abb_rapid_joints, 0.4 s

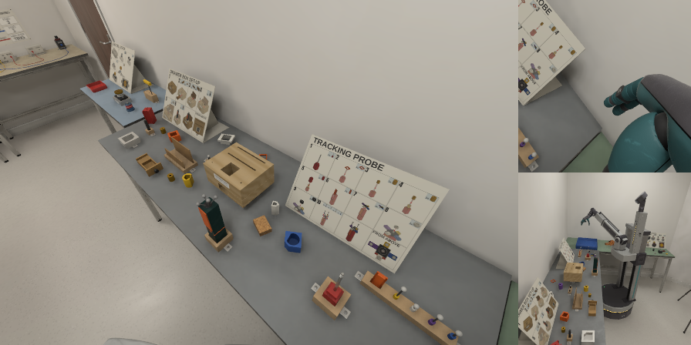R joints 65 116 139 34 -97 -55, 391 -492 415, 0 0 -100, 100 0 0, 93, tips 15 -10 122, 24 103 119, 6 105 123, -9 32 79, -18 32 70. Torso joints 664. Base. Camera 154 -127 756, 64 33 -70, 41 -91 -6
MoveAbsJ [65.4,115.9,139.1,33.5,-97.1,-55.5], vmax, fine, tool0;
g_MoveTo 93.1;
Set_thumb [15.0,-9.9,122.0];
Set_index [24.0,103.2,119.1];
Set_middle [6.0,105.0,122.9];
Set_ring [-8.7,31.6,78.7];
Set_little [-18.3,32.4,70.4];
Set_torso [664.2];
Set_base [0.0,0.0,0.0];

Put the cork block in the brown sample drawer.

MoveAbsJ [59.3,112.4,109.0,31.7,-91.9,-53.8], vmax, fine, tool0;
g_MoveTo 72.1;
Set_thumb [15.0,6.5,122.1];
Set_index [24.0,90.9,122.5];
Set_middle [6.0,89.3,122.9];
Set_ring [-8.8,31.3,78.1];
Set_little [-17.9,32.4,71.5];
Set_base [0.0,-0.1,0.0];
